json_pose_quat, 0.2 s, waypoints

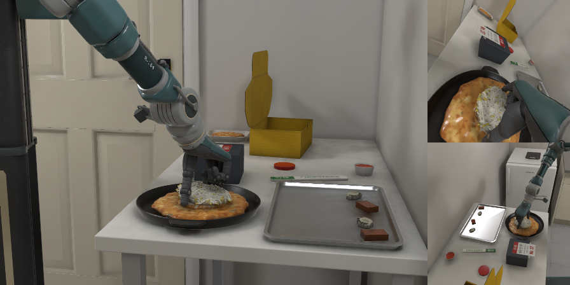R 348 -226 32, -1 0 -100, 65 76 -1, 72, tips 15 -12 123, 15 106 123, 6 43 74, -10 40 66, -21 39 59. Base. Camera 287 -1330 369, 7 98 -20, 100 -7 0
{"arm": {"position": [0.348, -0.226, 0.032], "rotation": [0.002, -0.345, -0.939, 0.002], "gripper": 0.072, "thumb": [0.015, -0.012, 0.123], "index": [0.015, 0.106, 0.123], "middle": [0.006, 0.043, 0.074], "ring": [-0.010, 0.040, 0.066], "little": [-0.021, 0.039, 0.059]}, "base": [0.000, 0.000, 0.000]}

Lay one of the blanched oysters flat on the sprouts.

{"arm": {"position": [0.347, -0.227, 0.037], "middle": [0.006, 0.044, 0.074]}}
